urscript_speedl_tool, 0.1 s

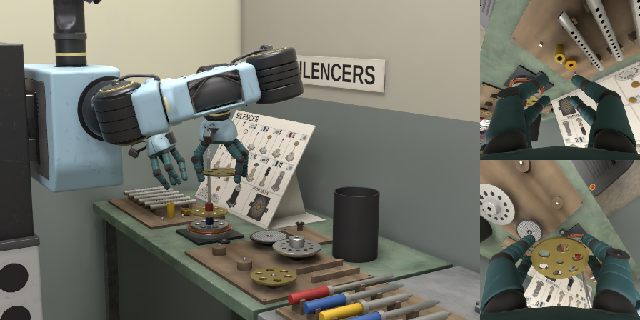R -46 323 1552, 4 99 15, -97 0 23, 68, tips 19 -44 132, 19 40 133, -19 52 132, -19 -52 131. L -177 397 1823, 41 91 -11, 25 0 97, 33, tips 19 24 131, 19 -24 131, -19 -24 131, -19 24 131. Base. Camera 502, 0 18 98, 100 0 0

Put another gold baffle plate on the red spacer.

speedl(in_tool([-0.187, 0.119, -0.076, 0.05, -0.02, 0.30]), a=5) # right
rq_move(101) # right
set_thumb([0.000, 0.000, 0.000]) # right
set_index([0.000, 0.000, 0.000]) # right
set_middle([0.000, 0.000, 0.000]) # right
set_ring([0.000, 0.000, 0.000]) # right
speedl(in_tool([0.000, 0.000, 0.000, 0.00, 0.00, 0.00]), a=5) # left
rq_move(181) # left
set_thumb([0.000, 0.000, 0.000]) # left
set_index([0.000, 0.000, 0.000]) # left
set_middle([0.000, 0.000, 0.000]) # left
set_ring([0.000, 0.000, 0.000]) # left
set_base([0.000, 0.000, 0.00])
